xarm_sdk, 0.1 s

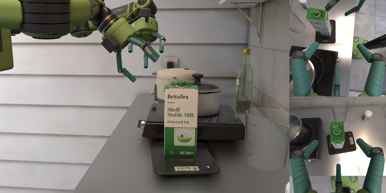R 535 100 264, 70 1 -71, 37 -87 34, 102. L 506 275 276, 6 -65 -75, -82 -46 33, 102. Camera 609 -720 348, -10 97 -20, 99 11 0
right.set_servo_cartesian([535.4, 99.5, 263.6, 154.3, -37.8, 39.4])
right.set_gripper_position(850)
left.set_servo_cartesian([505.8, 274.6, 276.2, 156.2, -34.4, -46.8])
left.set_gripper_position(850)

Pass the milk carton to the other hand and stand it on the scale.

right.set_servo_cartesian([536.7, 100.0, 263.6, 154.3, -37.7, 39.3])
left.set_servo_cartesian([505.8, 274.7, 276.4, 156.1, -34.4, -46.8])
